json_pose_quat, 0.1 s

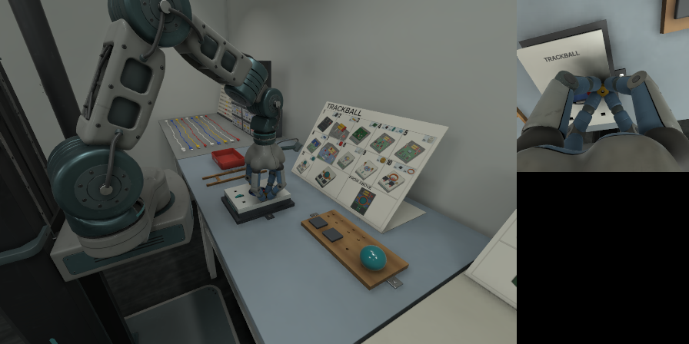R 383 -48 863, 0 1 -100, -83 -56 0, 14, tips 0 -17 157, 17 0 157, 0 17 157, -17 0 157. Base. Camera 122 -572 1224, 37 81 -45, 90 -43 -2
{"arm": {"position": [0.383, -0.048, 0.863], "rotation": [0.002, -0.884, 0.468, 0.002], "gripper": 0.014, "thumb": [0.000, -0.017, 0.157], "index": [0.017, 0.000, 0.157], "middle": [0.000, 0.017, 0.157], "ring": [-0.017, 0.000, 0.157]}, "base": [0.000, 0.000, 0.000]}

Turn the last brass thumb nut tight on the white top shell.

{"arm": {"position": [0.383, -0.048, 0.864], "rotation": [0.002, -0.926, 0.377, 0.002], "gripper": 0.017, "thumb": [0.000, -0.019, 0.157], "index": [0.019, 0.000, 0.157], "middle": [0.000, 0.019, 0.157], "ring": [-0.019, 0.000, 0.157]}}
